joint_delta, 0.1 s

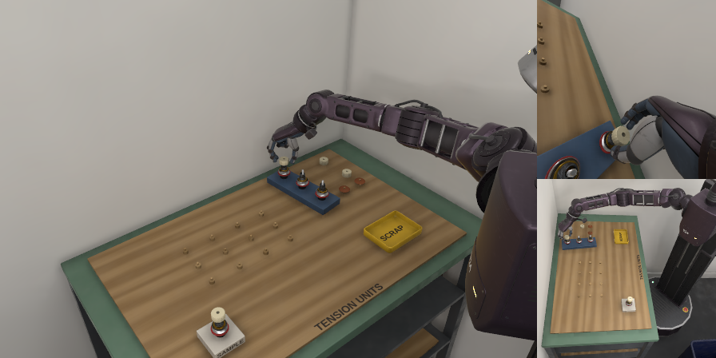R joints 45 63 -35 49 80 -52 -22, 525 -552 90, 0 0 -100, 100 -9 0, 35, tips 12 16 105, 20 63 105, 5 63 105, -8 34 55, -18 33 50. Torso joints 728. Base. Camera 292 563 837, 20 -79 -58, -97 -23 -2

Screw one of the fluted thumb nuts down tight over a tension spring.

R530478515435543460357491t500506500i500496500m500495500r500500500l500500500 B500500500
